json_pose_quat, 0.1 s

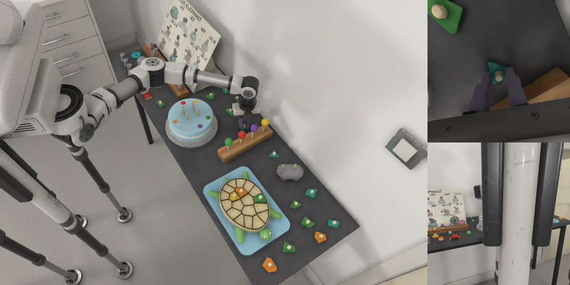R 825 163 805, 0 -1 -100, 100 -3 0, 22. Base. Camera 567 -597 1828, 9 56 -83, 99 -16 0
{"arm": {"position": [0.825, 0.163, 0.805], "rotation": [0.003, 0.718, 0.696, -0.003], "gripper": 0.022}, "base": [0.000, 0.000, 0.000]}

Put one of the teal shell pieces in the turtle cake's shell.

{"arm": {"position": [0.825, 0.163, 0.802], "rotation": [0.003, 0.719, 0.695, -0.002], "gripper": 0.018}}
